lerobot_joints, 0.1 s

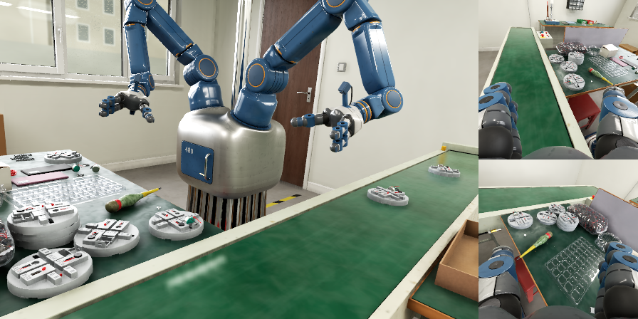R joints 10 32 0 146 -49 -51 64, 415 -58 229, 62 66 -41, 77 -62 16, 115, tips 0 -72 116, 15 70 117, -15 70 117. L joints 89 23 2 114 66 78 -58, 242 513 257, 89 -32 -32, -29 -95 13, 115, tips 0 72 116, 15 -71 117, -15 -71 117. Torso joints 191. Camera 929 907 360, -71 -66 -24, -69 72 8
{"right_j1.pos": 10.4, "right_j2.pos": 32.2, "right_j3.pos": 0.2, "right_j4.pos": 146.0, "right_j5.pos": -49.0, "right_j6.pos": -50.9, "right_j7.pos": 64.5, "right_grip.pos": 100, "right_thumb_x.pos": 0.0, "right_thumb_y.pos": -71.6, "right_thumb_z.pos": 115.8, "right_index_x.pos": 15.3, "right_index_y.pos": 70.4, "right_index_z.pos": 117.4, "right_middle_x.pos": -15.3, "right_middle_y.pos": 70.4, "right_middle_z.pos": 117.4, "left_j1.pos": 89.1, "left_j2.pos": 22.8, "left_j3.pos": 2.0, "left_j4.pos": 113.5, "left_j5.pos": 65.7, "left_j6.pos": 78.2, "left_j7.pos": -58.3, "left_grip.pos": 100, "left_thumb_x.pos": 0.0, "left_thumb_y.pos": 72.0, "left_thumb_z.pos": 115.6, "left_index_x.pos": 15.2, "left_index_y.pos": -70.7, "left_index_z.pos": 117.3, "left_middle_x.pos": -15.2, "left_middle_y.pos": -70.7, "left_middle_z.pos": 117.3, "t1.pos": 191.4}

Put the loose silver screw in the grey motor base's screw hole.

{"right_j1.pos": 9.8, "right_j2.pos": 32.0, "right_j3.pos": 0.3, "right_j4.pos": 145.9, "right_j5.pos": -47.8, "right_j6.pos": -49.8, "right_j7.pos": 64.8, "right_grip.pos": 99, "right_thumb_x.pos": 0.0, "right_thumb_y.pos": -66.6, "right_thumb_z.pos": 115.8, "right_index_x.pos": 15.3, "right_index_y.pos": 64.4, "right_index_z.pos": 117.4, "right_middle_x.pos": -15.3, "right_middle_y.pos": 64.4, "right_middle_z.pos": 117.4, "left_j1.pos": 88.8, "left_j2.pos": 22.6, "left_j3.pos": 2.1, "left_j4.pos": 113.8, "left_j5.pos": 65.5, "left_j6.pos": 77.7, "left_j7.pos": -58.8, "left_grip.pos": 99, "left_thumb_x.pos": 0.0, "left_thumb_y.pos": 67.0, "left_thumb_z.pos": 115.6, "left_index_x.pos": 15.2, "left_index_y.pos": -64.7, "left_index_z.pos": 117.3, "left_middle_x.pos": -15.2, "left_middle_y.pos": -64.7, "left_middle_z.pos": 117.3, "t1.pos": 191.4}
